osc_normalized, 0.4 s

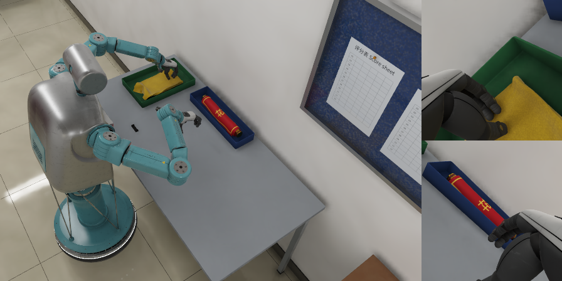R 525 -189 892, 11 0 -99, 99 0 11, 69, tips 15 5 124, 21 89 126, 4 89 126. L 697 265 800, 0 0 -100, -100 -2 0, 14, tips 15 -32 125, 21 -61 125, 4 -61 125. Base. Camera -172 -1247 2324, 40 50 -77, 82 -57 5

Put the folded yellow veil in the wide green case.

[0.000, 0.000, 0.000, 0.000, 0.000, 0.000, -0.44, 0.000, 0.000, 0.000, 0.000, 0.000, 0.000, 0.000, 0.000, 0.000, 0.167, -0.001, 0.001, 0.000, 0.000, 0.000, 0.69, 0.000, 0.000, 0.000, 0.000, 0.000, 0.000, 0.000, 0.000, 0.000, 0.000, 0.000, 0.000]
